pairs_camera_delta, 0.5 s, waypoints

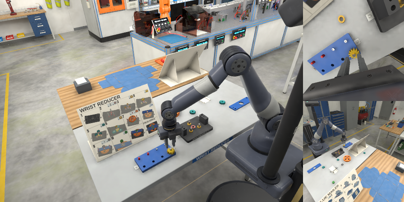R 96 224 1021, 8 82 56, 96 -22 18, 26. Base. Camera 834, -8 -83 -56

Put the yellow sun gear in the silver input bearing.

position x=+4 y=+23 z=+14 rotation rx=+0.0 ry=+0.0 rz=-0.1
